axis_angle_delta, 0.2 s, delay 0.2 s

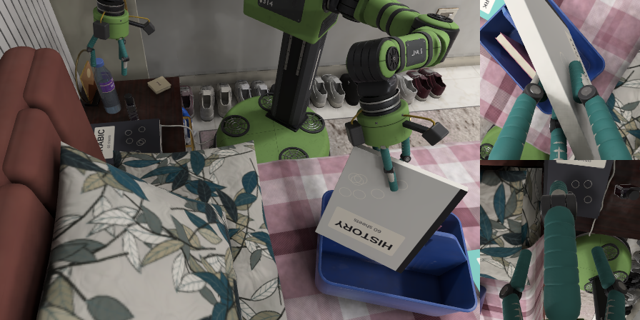R 583 -241 379, 24 -1 -97, -12 -99 -2, 85. L 556 516 476, 13 56 -82, 97 11 23, 22. Camera 1043 480 1016, -51 -32 -80, -58 81 5

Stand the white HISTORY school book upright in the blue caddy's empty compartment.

right position: 0.0 0.0 0.0
left position: 0.7 6.4 -8.4; rotation: 0.19 0.89 0.42 8.4; gripper: 0.0
